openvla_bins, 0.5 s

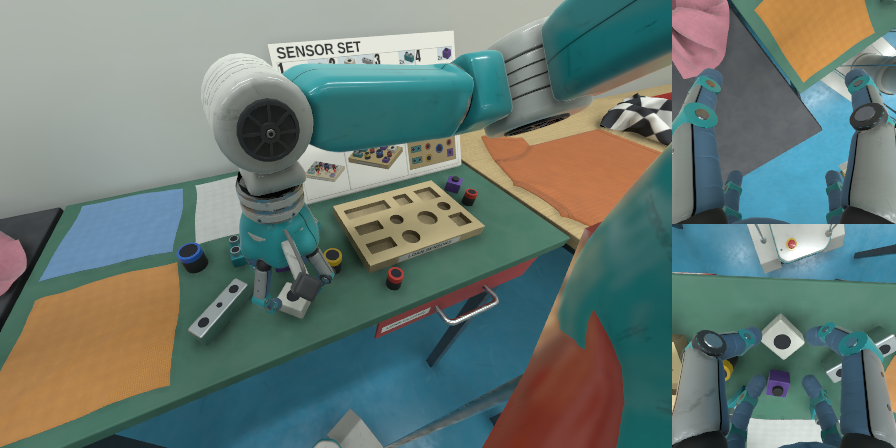R -62 73 339, -1 72 69, -94 -25 24, 56, tips 0 -35 123, 34 0 123, 0 34 123, -34 0 123. L -430 30 92, 0 71 70, 87 -35 36, 126, tips 0 73 123, 73 0 123, 0 -73 123, -73 0 123. Base. Head -42 44. Camera 1136, 0 -72 -70

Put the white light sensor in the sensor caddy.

127 144 148 130 131 128 113 128 128 128 128 128 128 128 128 128 128 128 128 128 128 128 128 128 128 255 128 128 128 128 128 128 128 128 128 128 128 128 128 128 128 128 128
